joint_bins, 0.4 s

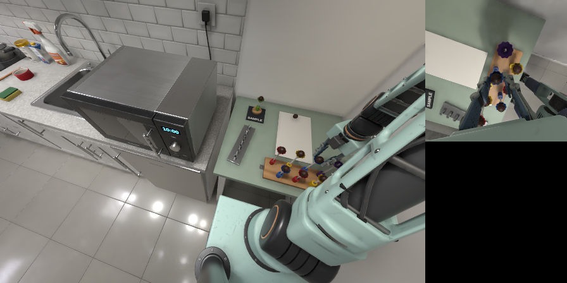R joints 16 17 -14 127 3 33 25, 371 -192 172, 4 -6 -100, -83 -56 0, 35. Torso joints 450. Camera -14 155 722, 51 15 -85, 29 -96 0

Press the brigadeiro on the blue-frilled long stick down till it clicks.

132 128 129 117 131 149 123 65 128
